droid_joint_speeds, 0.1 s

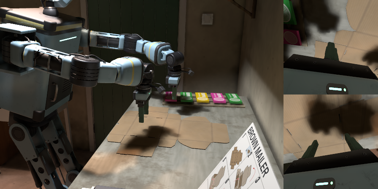R joints 95 20 -94 84 82 -81 66, 500 -71 83, 0 1 -100, -2 -100 -1, 88. L joints 97 20 -94 56 83 -84 36, 610 197 93, 1 9 -100, -3 -100 -9, 0. Torso joints 490. Base. Camera 741 -1236 556, -20 93 -30, 98 21 0

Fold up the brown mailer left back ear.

[-0.14, -0.05, -0.09, -0.11, -0.14, 0.10, -0.08, 0.20, -0.21, -0.06, 0.00, -0.14, -0.10, 0.18, 0.04, 1.00, 0.000, 0.000, 0.000, 0.00]
